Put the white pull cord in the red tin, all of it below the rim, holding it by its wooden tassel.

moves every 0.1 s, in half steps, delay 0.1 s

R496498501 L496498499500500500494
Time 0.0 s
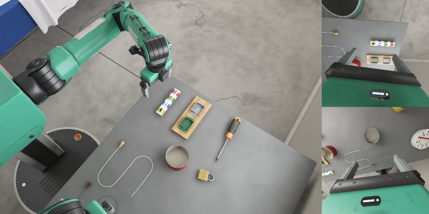C563 R452695256500600500431500428110e368655219 L494714381500600500569500573110e459700456

L493498496500506500500
L485500487500514500482
R498498499 L472502470500528500500
L454506452500544500484
L438512435500554500500
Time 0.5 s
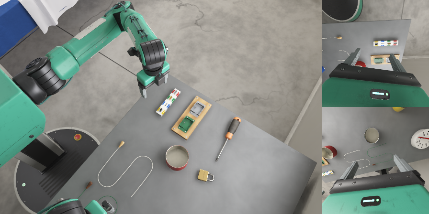C563 R453695256500600500431500428110e368655219 L491715376500600500578500562080e460699455

L426518423500560500483
L419522416500562500500
L418528414500564500484e540450452
L419538416497564501500e539438447
L422548419497564501500e540434437
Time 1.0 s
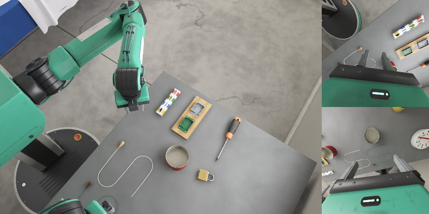C563 R453695256500600500431500428110e368655219 L472722355501600501599499511039e469690446

L430564428499564502500e540438431
L440580437499564502500e537442428
L457586455497562501500e527454439
L475582478497558501500e519476460
L490566493498546499500e511488476
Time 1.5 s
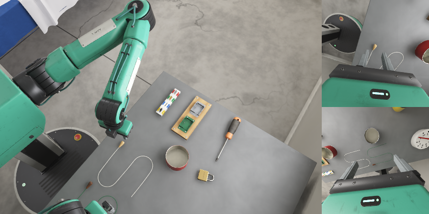C563 R453695256500600500431500428110e368655219 L458741339500600501590500456039e479674429

L496546499498532499500e507494485
L498522499498518499500e502498492
L498506499498508499500
hold
L497498501500500500500
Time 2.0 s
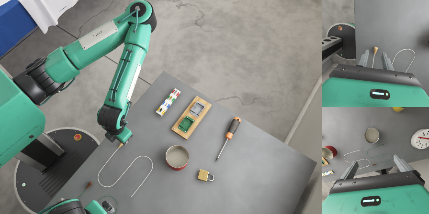C563 R452695256500600500431500428110e368655219 L457749339500600500578500437039e480673426

hold
L496502499
L496506499
L497516497
L497526497e506484481
L497534497500502500500e508480475
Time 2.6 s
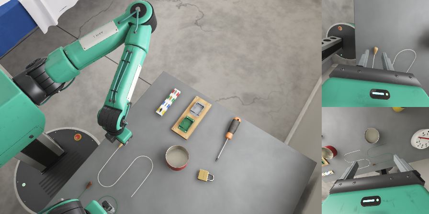C563 R452695256500600500431500428110e368655219 L457751339500600500578500438039e481673425

L497534497e509492478
L496530499e508500481
L497520501e504494487
L497508501
L498500499
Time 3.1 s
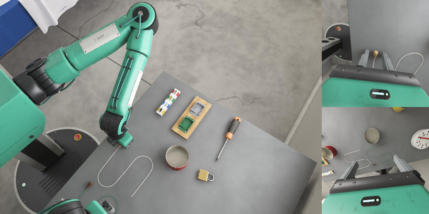C563 R453696256500600500431500428110e368655219 L457760338500600500578500437039e482670420

hold
L497498501501500498461
hold
hold
L498498499
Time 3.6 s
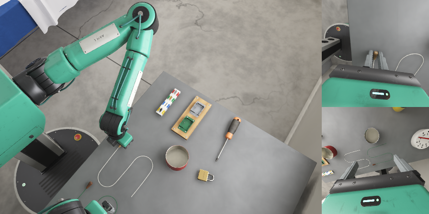C563 R453695256500600500431500428110e368655219 L457760338500600500578500437013e482670420

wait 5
L496496501
hold
hold
L496496499
L496486499
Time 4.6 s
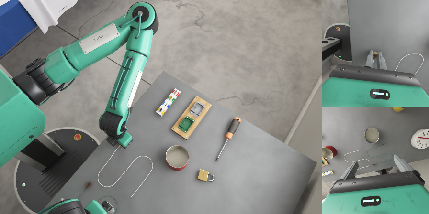C563 R453695256500600500431500428110e368655219 L457760338500600500578500437012e482670420

L498472499499500497500
L503448499497500495500
L509426497496500492500
L519406493495500490500
L528396492495500490500e479488533
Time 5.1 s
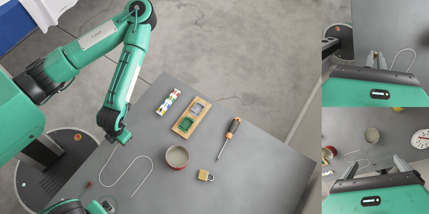C563 R453695256500600500431500428110e368655219 L458750338504600498577496437012e480667424

L535390490493500487500
L538392491493500487500
L541392490494500486500
L543394488494500486500
L546396487494500486500e489476501
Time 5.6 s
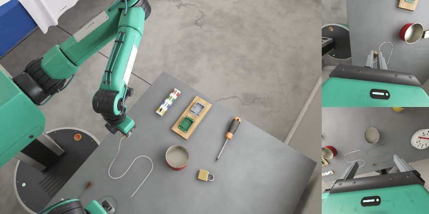C563 R453695256500600500431500428110e368655219 L467722336514599492576484437012e474663431

L546396485493500487500e492478498
L548398486494500486500
L550398486494500486500
L550398488492500485500
L550398488492500485500
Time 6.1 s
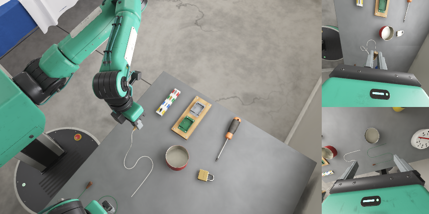C563 R453696256500600500431500428110e368655219 L480696332526596487574472438012e471656431

L550398486494500486500e492468485
L548396486494500486500e494468479
L548398486492500485500
L548398488492500485500
R496498501 L548396488492500485500
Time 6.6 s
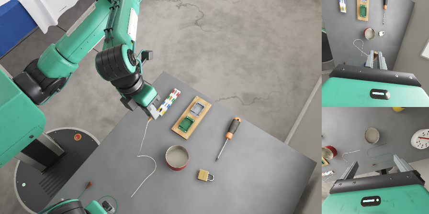C563 R453696256500600500431500428110e368655219 L494669329537591481569459440012e468647428

L546394487492498485500
L543394488492498485500
L539394489494500486500e491464468
L536392490494500486500e492466466
L536392490492500485500
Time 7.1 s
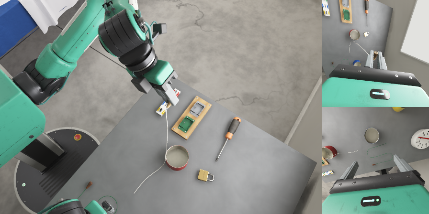C563 R452695256500600500431500428110e368655219 L506642326547585475564448444012e464637421

L531390493492500485500
L525388493493500483500
L519386493493500483500
L514386496494498486500
L507396498495498488500
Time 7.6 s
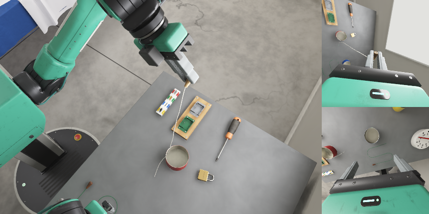C563 R452696256500600500431500428110e368655219 L515614324557576470556437447012e459626412

L501410498495500490500
L498436499496500492500
L497460501
L497480501
hold
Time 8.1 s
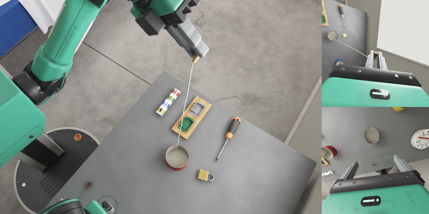C563 R452695256500600500431500428110e368655219 L517594324562571468552431450012e454618404

hold
hold
hold
hold
L494498500
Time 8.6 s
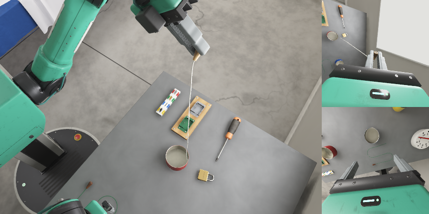C563 R452696256500600500431500428110e368655219 L517593324563571468552431450012e454618403

hold
hold
hold
hold
hold
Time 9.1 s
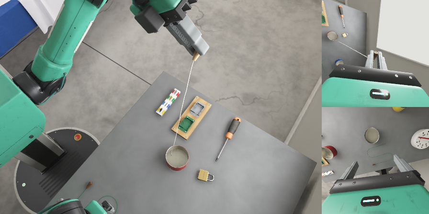C563 R452696256500600500431500428110e368655219 L516593324563571468552431450012e454618403

hold
hold
hold
hold
hold
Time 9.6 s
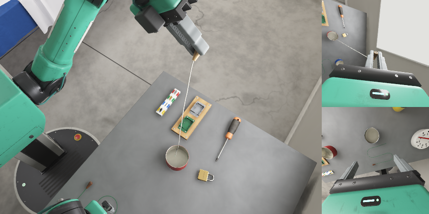C563 R452696256500600500431500428110e368655219 L516593324563571468552431450012e454618403

hold
hold
hold
hold
hold
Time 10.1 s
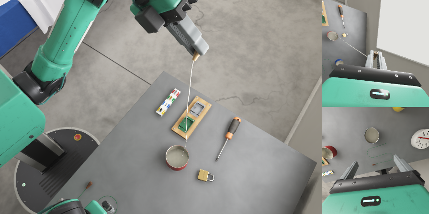C563 R452696256500600500431500428110e368655219 L516593324563571468552431450012e454618403

hold
hold
hold
hold
hold
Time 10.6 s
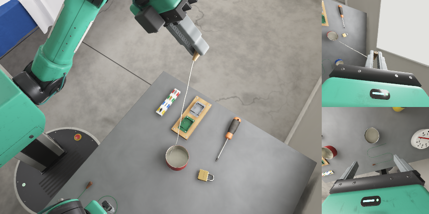C563 R452696256500600500431500428110e368655219 L516593324563571468552431450012e454618403

hold
hold
hold
hold
hold
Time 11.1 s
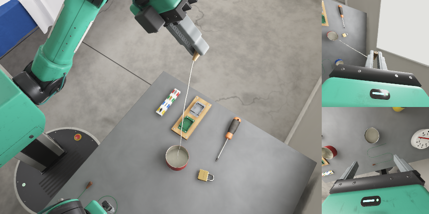C563 R452696256500600500431500428110e368655219 L516593324563571468552431450012e454618403

hold
hold
hold
hold
hold
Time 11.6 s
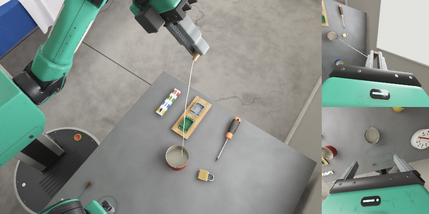C563 R452696256500600500431500428110e368655219 L516593324563571468552431450012e454618403

hold
hold
hold
hold
hold
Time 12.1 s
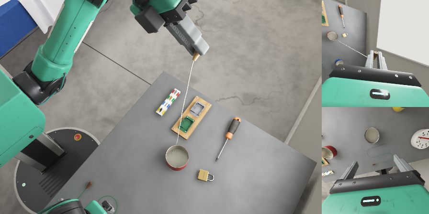C563 R452696256500600500431500428110e368655219 L516593324563571468552431450012e454618403

hold
hold
hold
hold
hold
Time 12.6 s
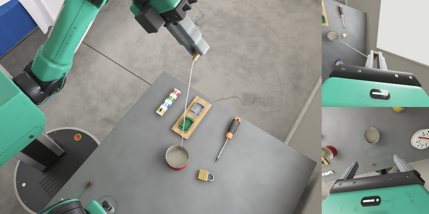C563 R452696256500600500431500428110e368655219 L516593324563571468552431450012e454618403

hold
hold
hold
hold
hold
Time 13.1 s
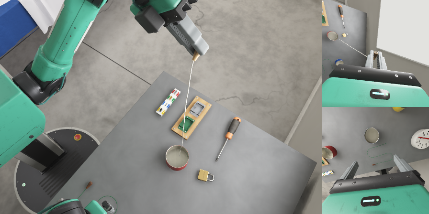C563 R452696256500600500431500428110e368655219 L516593324563571468552431450012e454618403

hold
hold
hold
L495506503
L496518505501500503500
L497536510503500505500
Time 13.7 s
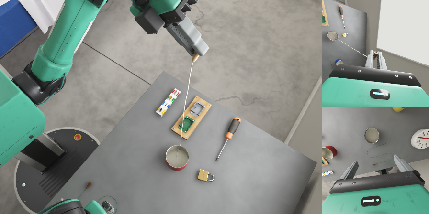C563 R452696256500600500431500428110e368655219 L516595324563571468552431450012e454618404

L495550511504500508500e523526520
L495558511503500509500
L496558507505500510500
L497552503506500508500
L496546499504500508500
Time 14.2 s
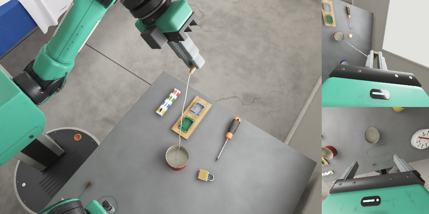C563 R453696256500600500431500428110e368655219 L516608327557577471557437447012e458624410

L494546498504500508500
L496546501504502508500
L496544501504502508500
L496544501504500508500
L496546499504500508500
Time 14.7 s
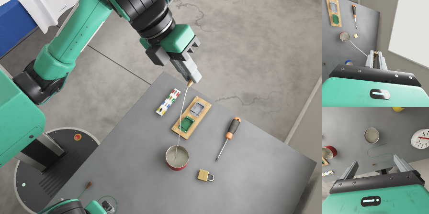C563 R452696256500600500431500428110e368655219 L516621327552581473561443445012e461628413

L496544499504500508500
L496544499504500508500
L497546501504500508500
L497546501504500508500
L496544501502500507500
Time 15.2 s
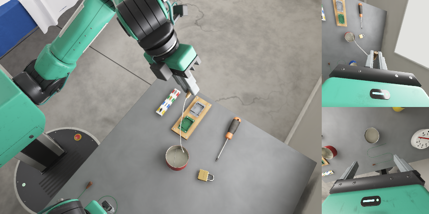C563 R452696256500600500431500428110e368655219 L517633327546585476564449443012e464633415

L496546499502500507500
L496548499504500508500e516522501
L496552501506500508500e519522500
L496556501506500508500
L496558501505500510500
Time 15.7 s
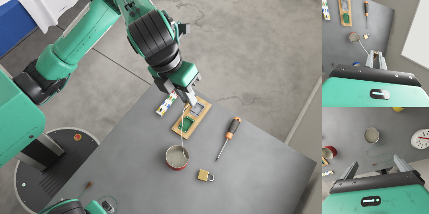C563 R452695256500600500431500428110e368655219 L517647327541589479568455441012e467638417

L496562501505500510500
L496562499505500510500
L496560499503500509500
L498560499503500509500
L497562501505500510500
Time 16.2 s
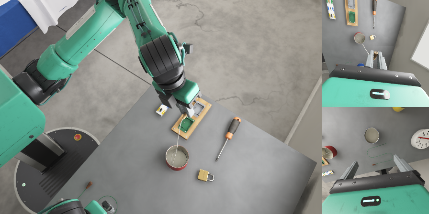C563 R452696256500600500431500428110e368655219 L517663326533593483571464440012e470643419

L496562501506500508500
L496562501506500508500
L497560501505500510500e516524495
L498560499505500510500
L498562499503500509500
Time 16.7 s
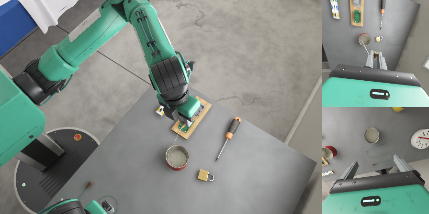C563 R452696256500600500431500428110e368655219 L517680327524596488574474438012e473648419

L496560501503500509500
L496560501505500510500
L496562501506500508500
L496562499506500508500
L498562499503500509500
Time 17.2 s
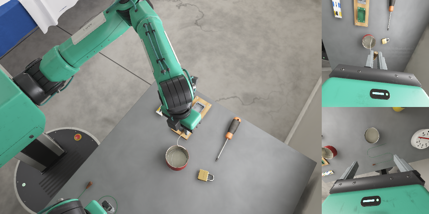C563 R452695256500600500431500428110e368655219 L517697326516598492576483437012e476653418

L497560501503500509500
L496560501505500510500e516522488
L496560501505500510500
L498562499505500510500
L498560499504500508500
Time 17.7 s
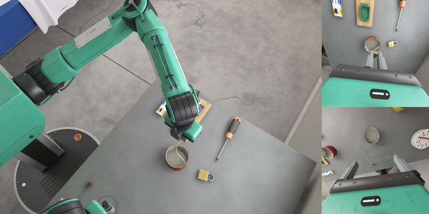C563 R452695256500600500431500428110e368655219 L517714326507600496577492437012e480657416

L496558501504500508500
L496556501504500508500
L495554496503500505500
L492552493501500503500
L488550490
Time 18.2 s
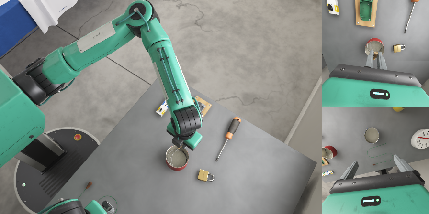C563 R452695256500600500431500428110e368655219 L516730326500600500577500437012e483661413

L488546490500500500500
L488544490
L490542493
L492542498
L496538501e504498480
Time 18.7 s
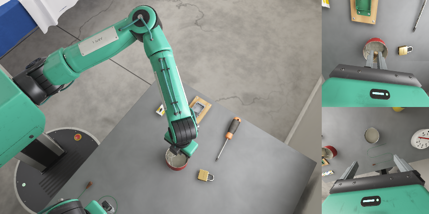C563 R452696256500600500431500428110e368655219 L514742323500600500577500437012e485663409

L497536501e504496480
L498532499
L497534501
L497532501e505502483
L498528499e503490478
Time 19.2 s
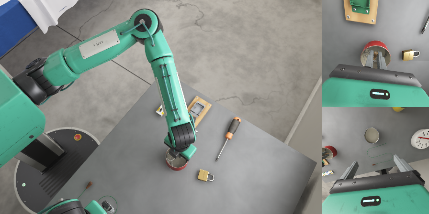C563 R452695256500600500431500428110e368655219 L514753324500600500577500437012e486664406

L498522499e503490478
L498518499
L497510501
hold
hold
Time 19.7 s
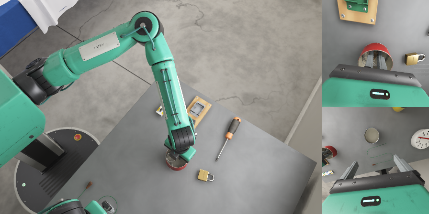C563 R452696256500600500431500428110e368655219 L514758323500600500577500437012e486663403

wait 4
L498496499
hold
hold
L498498499
hold
L497498501500500500515
hold
hold
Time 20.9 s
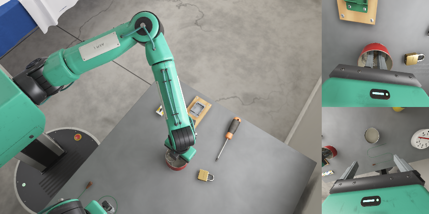C563 R452696256500600500431500428110e368655219 L515758323500600500577500437012e486663403

hold
L498492499
L498482499
L498462499
L496438499
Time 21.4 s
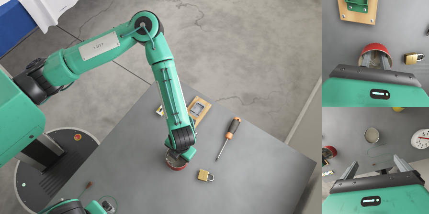C563 R452696256500600500431500428110e368655219 L515757323500600500577500437027e486663404

L496418499500500500540
L496404499500500500540
L498404499500500500540
L498410499500500500540
L497430501502500501540
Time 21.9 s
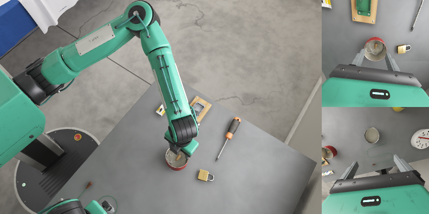C563 R452695256500600500431500428110e368655219 L515736323500600500577500437070e482656408

L497452501
L496474499
L496486499
hold
hold
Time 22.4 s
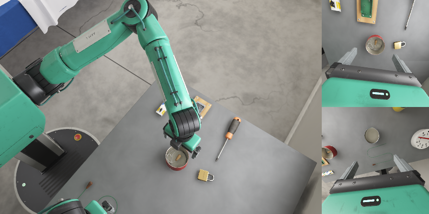C563 R452696256500600500431500428110e368655219 L515725323500600500577500437110e480652408

hold
hold
hold
hold
L498498499
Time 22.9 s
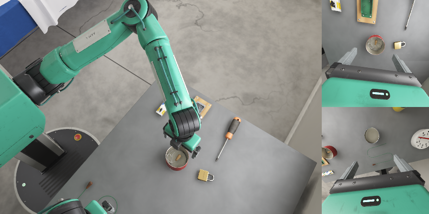C563 R452696256500600500431500428110e368655219 L514725323500600500577501437110e480652408

hold
hold
hold
hold
hold
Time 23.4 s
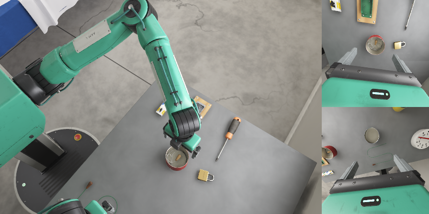C563 R452695256500600500431500428110e368655219 L515725323500600500577501437110e480652408

done
